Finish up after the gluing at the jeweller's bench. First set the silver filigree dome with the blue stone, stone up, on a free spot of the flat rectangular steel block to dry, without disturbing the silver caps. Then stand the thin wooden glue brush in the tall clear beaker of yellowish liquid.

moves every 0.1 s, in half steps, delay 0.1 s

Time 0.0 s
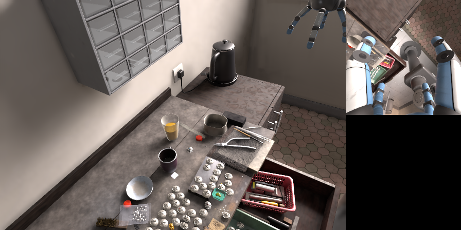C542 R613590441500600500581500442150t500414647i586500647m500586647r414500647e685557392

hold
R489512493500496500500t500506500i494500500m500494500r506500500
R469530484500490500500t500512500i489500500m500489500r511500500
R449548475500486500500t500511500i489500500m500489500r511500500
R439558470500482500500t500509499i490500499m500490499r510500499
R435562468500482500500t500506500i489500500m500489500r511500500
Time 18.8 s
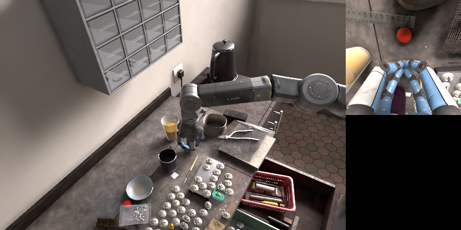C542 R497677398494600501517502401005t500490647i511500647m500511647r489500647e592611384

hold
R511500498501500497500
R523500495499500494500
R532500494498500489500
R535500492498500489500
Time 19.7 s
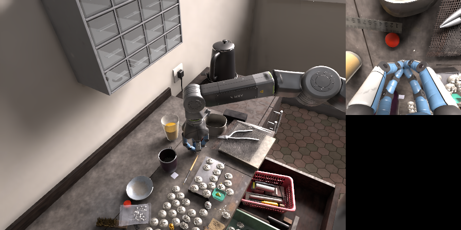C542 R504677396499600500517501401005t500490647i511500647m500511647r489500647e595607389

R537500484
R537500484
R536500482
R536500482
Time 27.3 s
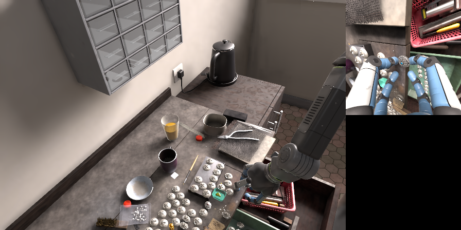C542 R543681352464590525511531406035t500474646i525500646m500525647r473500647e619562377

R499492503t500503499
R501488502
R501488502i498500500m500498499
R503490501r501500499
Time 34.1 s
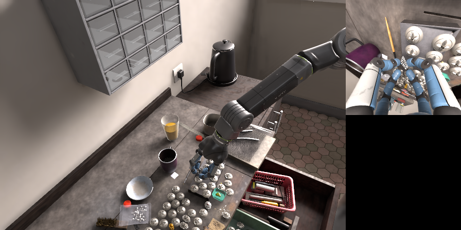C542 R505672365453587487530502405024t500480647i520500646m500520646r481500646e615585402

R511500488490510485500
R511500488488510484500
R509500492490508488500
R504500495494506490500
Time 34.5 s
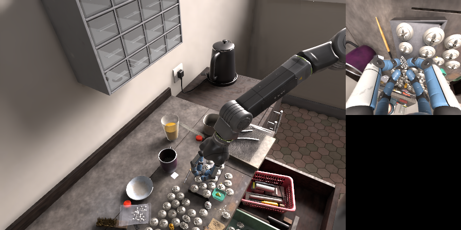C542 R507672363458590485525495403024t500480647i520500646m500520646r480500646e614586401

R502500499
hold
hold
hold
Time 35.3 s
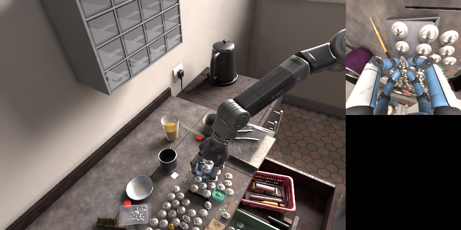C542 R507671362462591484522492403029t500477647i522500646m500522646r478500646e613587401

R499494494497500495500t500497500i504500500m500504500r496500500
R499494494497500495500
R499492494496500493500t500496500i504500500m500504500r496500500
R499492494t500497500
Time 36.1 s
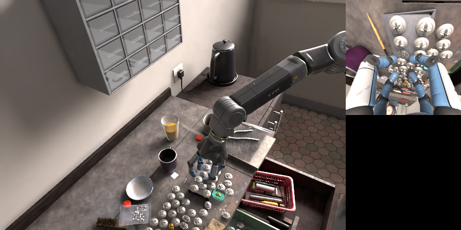C542 R507669360467592480522487403044t500469647i530500646m500530646r469500646e612588401

hold
hold
R488502496
R476502492
R469508491
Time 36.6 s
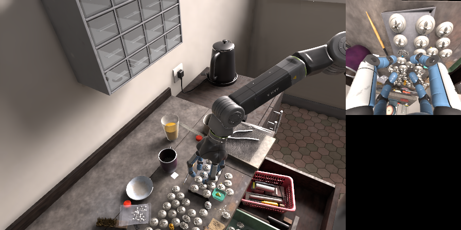C542 R506669360467592480522486403045t500469647i531500646m500531646r469500646e611589401

R470510493
R478510499
R488508503
R494504506
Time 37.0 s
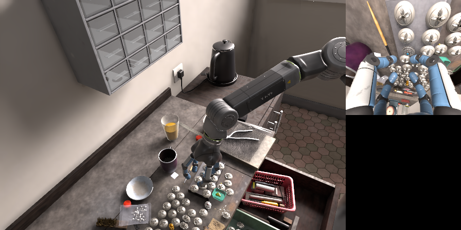C542 R502671359467592480522486403045t500469647i531500646m500531646r469500646e608592398

R498502508
hold
hold
hold
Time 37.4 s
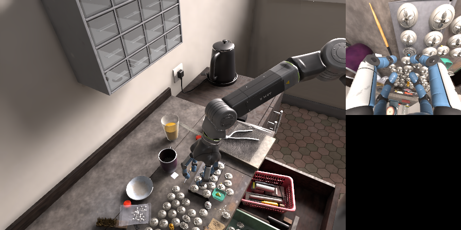C542 R502671360467592480522486403045t500469647i531500646m500531646r469500646e607592399

hold
R501486497
R499474498501498497500t500503500i498500500m500498500r502500500
R496466517507496489500t500508500i492500500m500492500r508500500
R494468539515494479500t500512500i488500500m500489500r511500500
R492474559521492470500t500511500i488500500m500489500r512500500
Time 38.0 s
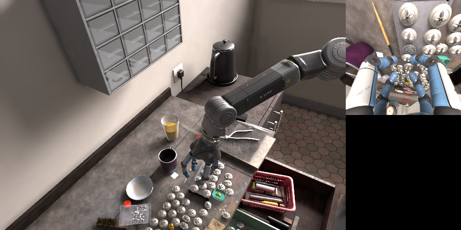C542 R502668360469593480522487403039t500473647i528500647m500528646r471500646e607592398

R492480566525490465500t500505500i495500500m500495500r505500500
R493492568524490466500t500503500i495500500m500495500r505500500
R493504564522490467500t500503498i496500498m500496498r504500498
R493518561519490474500t500508496i488500494m500489495r511500495
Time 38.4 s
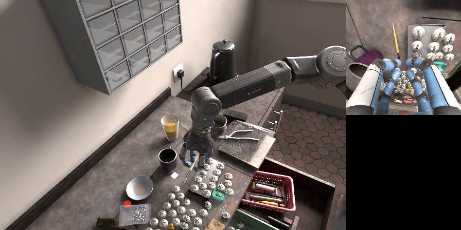C542 R501665370485598490525494403020t500483647i518500647m500519647r481500647e600595391

R494524554517490478500t500501499i498500499m500498499r502500499
R497522540513492483500t500504499i493500498m500494498r506500498
R498514523t500507496i489500494m500489494r511500494
Rt500510495i486500492m500486492r514500492
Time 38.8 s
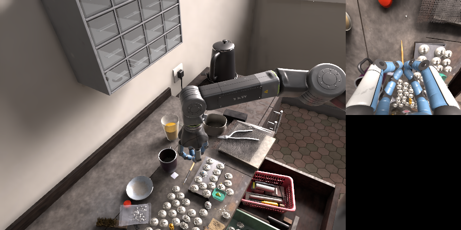C542 R500668378498600498530499404009t500487644i511500644m500512644r487500644e593603382

Rt500494503i508500504m500506504r494500504
hold
hold
Rt500498501i503500501m500503501
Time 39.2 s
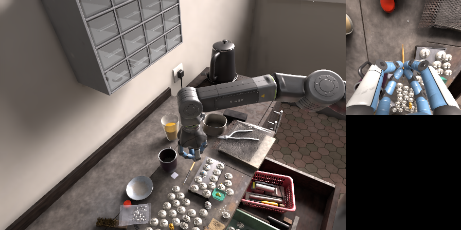C542 R500669380500600500531500405011t500486646i513500645m500513645r487500645e591605380

hold
R500504500
R500526500500498500500r499500500
R500548500500496500500
R500558500
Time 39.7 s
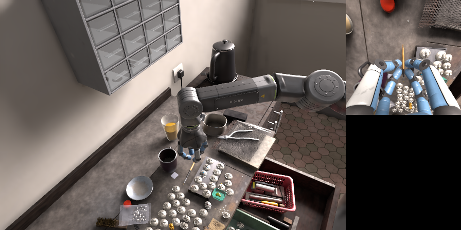C542 R500669380500600500531500405016t500484647i516500646m500516646r485500646e591605380

R500552500
R500536500
R499524498
hold
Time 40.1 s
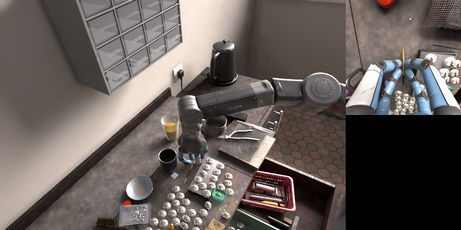C542 R500677380500600500532500405016t500484647i516500646m500516646r484500646e591609381

hold
R500502500
Rt500503500i498500500m500498500r502500500
Rt500505500i496500500m500496500r505500500
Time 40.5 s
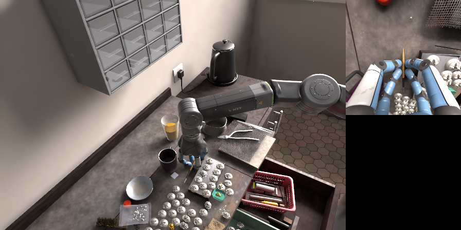C542 R500679380500600500532500405016t500484647i516500646m500516646r484500646e591609381

Rt500505500i495500500m500495500
Rt500505500i495500500m500495500r505500500
Rt500505500i495500500m500495500r505500500
Rt500500499i499500500m500500499r505500500
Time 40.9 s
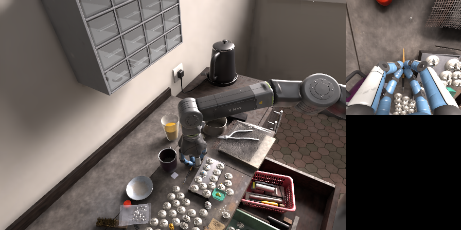C542 R500679380500600500532500405006t500490647i511500647m500511647r489500647e591609381

Rt500503498i495500497m500495497r504500497
Rr505500497
Rt500504499m500495498
hold
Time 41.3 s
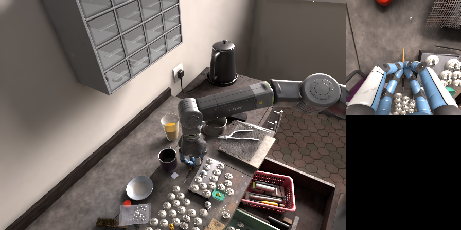C542 R500679380500600500532500405003t500491646i510500646m500510646r490500646e591609381

hold
hold
R500492500e501488497
R500482500
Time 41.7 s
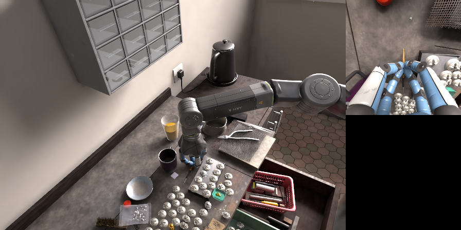C542 R500679380500600500532500405003t500491647i510500646m500510646r490500647e591609381

R500464500
R500448500500498500500
R500432500504492500500i496500498
R500424500509484499500
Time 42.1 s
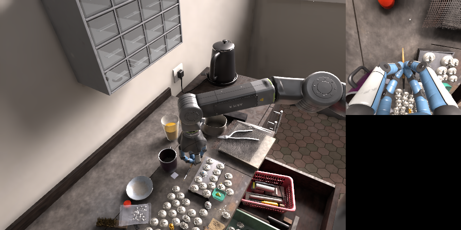C542 R500673380500600500533500405002t500491647i510500646m500510646r490500647e591607381

R501422502516472499500
R500420504522464498500
R500422504524458497500
R500422504526456496500
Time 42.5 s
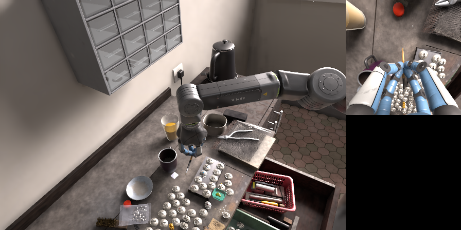C542 R500662380500600508546507411002t500491647i510500646m500510646r490500647e592602378

R499426510526456496500
R497430514527456497500
R494440520529458501500e515454493
R491448527529458508500
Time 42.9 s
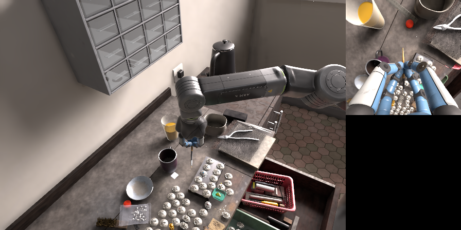C542 R500650382498598521565517426002t500491647i510500646m500510646r490500647e592597374

R487458532531460511500
R484464538530460514500
R482468539528460515500
R482470542528460515500
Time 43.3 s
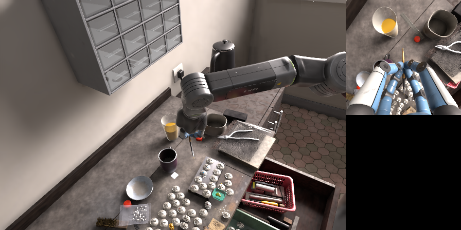C542 R497644387487593535577532445002t500491647i510500646m500510646r490500647e596590376

R482470542528460515500
R480470543528458515500
R481470545528458515500
R481470545528458515500e542460526
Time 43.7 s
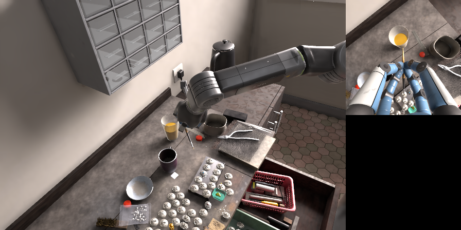C542 R494639394471585544584545468002t500491647i510500646m500510646r490500647e601583381

R481470545528460515500
R481472545530460514500
R482472547530460514500
R481472545530460514500t500502500i499500500m500501500r501500500
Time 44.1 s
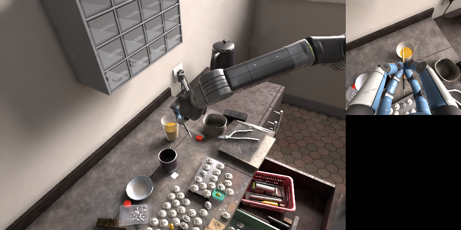C542 R491634401455575549584554494002t500491647i510500646m500510646r490500647e608577385

R481472545528460515500t500505500i496500500r500501500e540488541
R480474543528460515500r501500500
R480476543528458515500i494499499r501499499
R476480541528460515500t500505497i495499497m500495498r506499497
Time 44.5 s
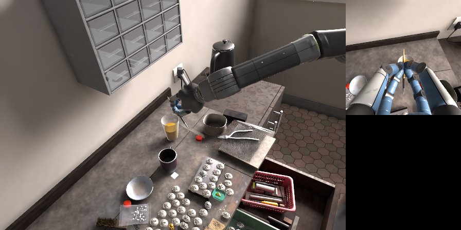C542 R487630408440564548578559520003t500493648i510501648m500512647r489501647e614575390

R467484545526466515500t500506496i493499496m500493497r508499496
R457490548521476515500t500506497r507499497
R462494538515486512500
hold
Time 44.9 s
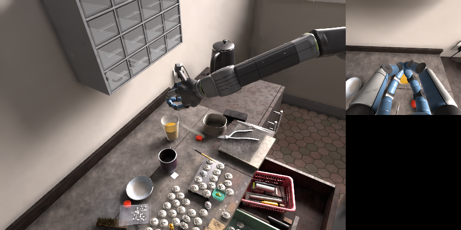C542 R482627415427552545569560540001t500493647i509501647m500510646r490501647e617575394

R491498508503496505500
R498500504
hold
hold
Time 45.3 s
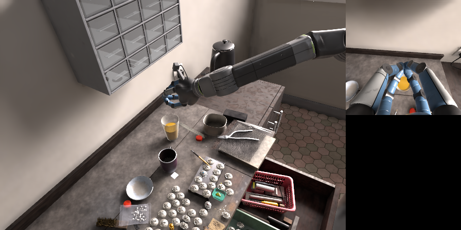C542 R480627417425549544566561543001t500494648i509501647m500510646r490501647e616577395

R510510486498490489500t500505497i494499497
R522520472498478478500t500502497i496499497m500496498r504499497
R532526461496468467500t500496499i502499499m500501500r498499499
R535530454494464464500t500491499i507500500m500506500r493499500
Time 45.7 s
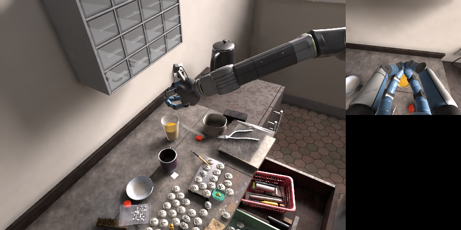C542 R481628415426554540567558547002t500492647i510501647m500510646r490501647e617577396

R537532453493464462500t500491500i508500500r493500500
R537532453493462462500
R537532453493462462500r497500500
R537534453494462461500i501499500r499499500
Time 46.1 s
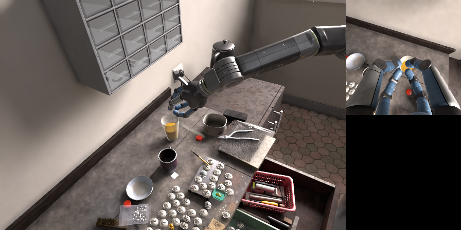C542 R487634407432569524567546558017t500483647i517501647m500516646r483501646e620578401

R536534452494462461500m500501500
R535534454493462459500
R533536455492462460500
R532538456492462460500
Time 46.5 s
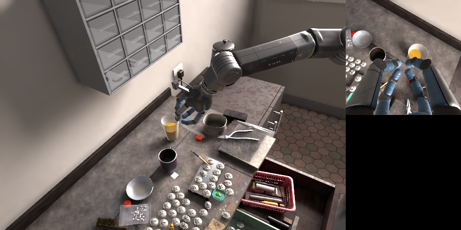C542 R493639400444582510563535569018t500483647i518500647m500517646r483500646e619583404

R530542458493462462500
R528546459494462461500
R528552461494462461500
R527556464494464461500
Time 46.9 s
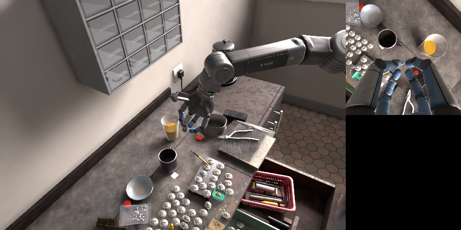C542 R498646393461592497554525580018t500483647i518500647m500517646r483500646e614589404

R525562468494464461500
R521566470494464461500
R521570473494462461500
R519572474494464461500
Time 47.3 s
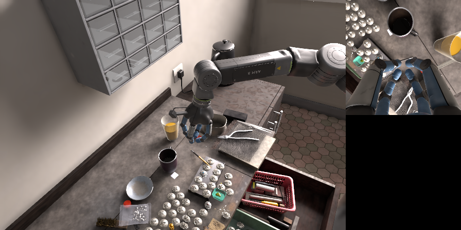C542 R502655388482598489542518589018t500483647i518500647m500517646r483500646e606597400

R517574475494464461500
R516570476494466464500
R512552481495474473500
R510532489
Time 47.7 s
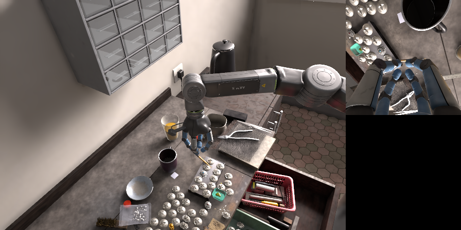C542 R505666384504599484528514595018t500483647i518500647m500517646r483500646e595607389

hold
R502506499501498497500
hold
hold
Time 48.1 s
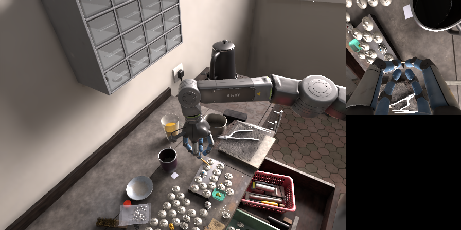C542 R506669383510598483524514596018t500483647i518500647m500517646r483500646e591612383

R500500500
hold
R502502499
R502514499499500498500
R505528497495500496500
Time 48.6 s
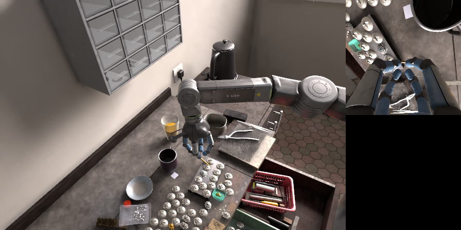C542 R506669383510598484524514596018t500483647i518500647m500517646r483500646e591612382

R505532497
R504530495493500497500
R502522496
R502518496
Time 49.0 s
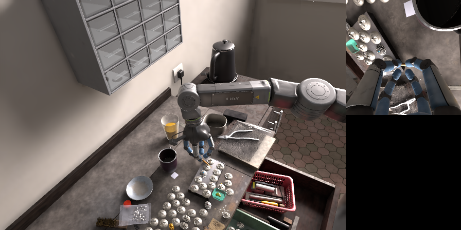C542 R507673383512598482524515596018t500483647i518500647m500517646r483500646e591614382

R502510499
hold
R500502500
Rt500503500i497500500m500498500r502501500
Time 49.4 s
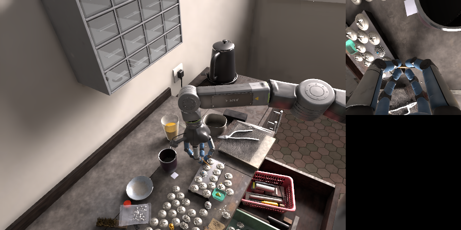C542 R507675382512597480524516596018t500483647i518500647m500517646r483499646e591615383

Rt500505500i495500500m500496500r504501500
Rt500505500i495500500m500496500
Rt500505500i495500500m500495500r505500500
Rt500505500i495500500m500495500r505500500
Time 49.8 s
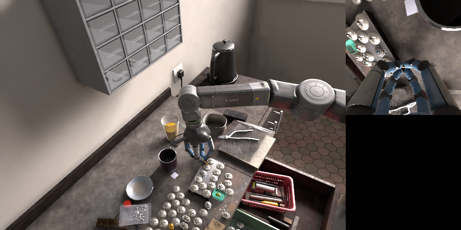C542 R507675382512597480524516596010t500488647i513500647m500514647r485500647e591615383

Rt500505500i494500500m500495500r505500500
Rt500501500i494500500m500499500r506501500
Ri499500499r506501499
Rt500505497i494500496m500494497r505501497
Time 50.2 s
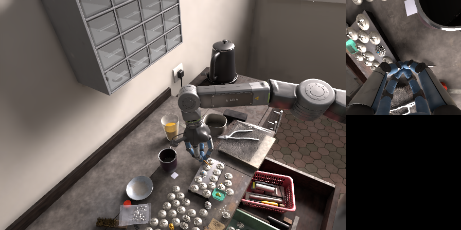C542 R507674382512597480524516596004t500490648i510500648m500511647r488499648e591615383

Rt500507497i491500495m500492496r507501495
Ri492500496r506500496
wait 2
R500498500
R500490500
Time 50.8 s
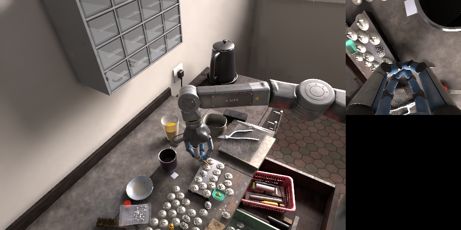C542 R507675382512597480524516596001t500492647i509500647m499510647r489500646e591615383

R498480501503500501500
R497468502507500503500
R493458504510500505500e508462505
R492452505514500508500
